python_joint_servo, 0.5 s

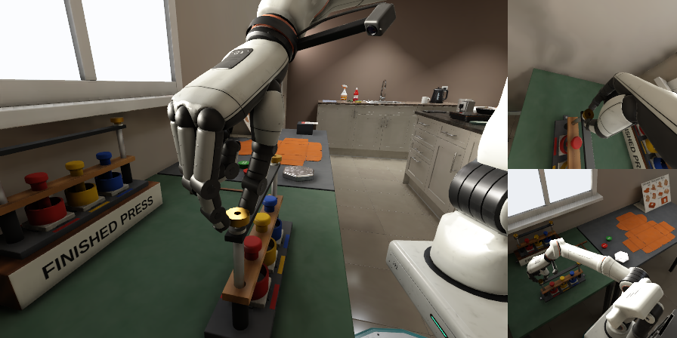R joints -11 -6 107 12 60 -66, 542 191 197, 1 0 -100, 67 75 0, 9, tips 18 46 177, 23 90 178, 9 63 98, -14 59 88, -31 57 79. Torso joints 411. Base. Camera 509 453 337, 4 -94 -33, -100 -4 0
arm.servo_j([-0.186, -0.103, 1.864, 0.207, 1.047, -1.153])
arm.gripper.move(0.009)
arm.move_thumb(0.018, 0.046, 0.177)
arm.move_index(0.023, 0.090, 0.178)
arm.move_middle(0.009, 0.063, 0.098)
arm.move_ring(-0.014, 0.059, 0.088)
arm.move_little(-0.031, 0.057, 0.079)
torso.move(0.411)
base.move(0.000, 0.000, 0.000)

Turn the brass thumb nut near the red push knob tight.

arm.servo_j([-0.187, -0.103, 1.864, 0.205, 1.048, -1.150])
arm.gripper.move(0.014)
arm.move_thumb(0.009, 0.044, 0.177)
arm.move_index(0.032, 0.092, 0.178)
arm.move_middle(0.009, 0.063, 0.097)
arm.move_ring(-0.014, 0.059, 0.087)
